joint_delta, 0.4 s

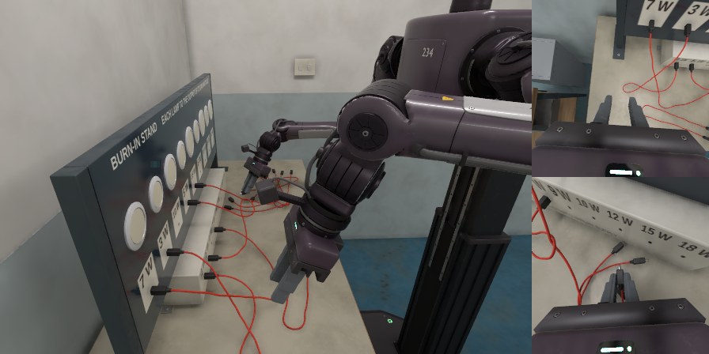R joints 6 28 9 77 -61 -35 22, 542 -334 60, 46 29 -84, 53 -85 0, 12. L joints 41 82 -43 121 -71 -20 122, 466 345 258, 41 0 -91, 0 -100 0, 30. Torso joints 848. Base. Camera 495 669 596, -3 -90 -43, -100 3 -1

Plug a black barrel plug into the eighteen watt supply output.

R482482541504655431586488 L500499499498501499499500 B500500500
